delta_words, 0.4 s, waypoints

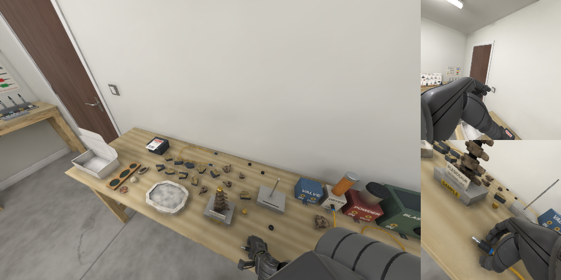R 170 745 184, -12 99 4, 26 0 96, 29, tips 12 18 104, 20 60 105, 5 60 104, -8 34 55, -18 33 49. L -408 24 203, 41 52 75, 74 29 -61, 81, tips 13 10 103, 18 -89 104, 3 -89 105, -11 -90 102, -24 -88 86. Base. Head -24 38. Camera 1597, 0 62 78, 100 0 0

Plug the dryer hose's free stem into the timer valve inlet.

R right 1 up 2 tipaway 0t500500500i500501500m500501502r500500500l500500500 L right 0 B500500500
